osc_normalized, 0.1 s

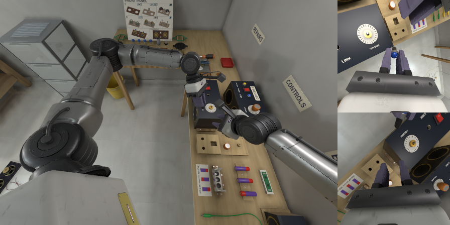R 499 134 193, 8 57 -82, 87 36 34, 28. L 483 247 210, 1 -58 -81, -89 -37 26, 16. Base. Camera 197 57 654, 27 43 -86, 84 -54 0

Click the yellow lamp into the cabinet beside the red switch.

[0.097, -0.038, -0.030, -0.038, -0.192, 0.212, 0.41, 0.074, 0.030, -0.020, 0.094, 0.127, 0.231, 1.00, 0.000, 0.000, 0.000]
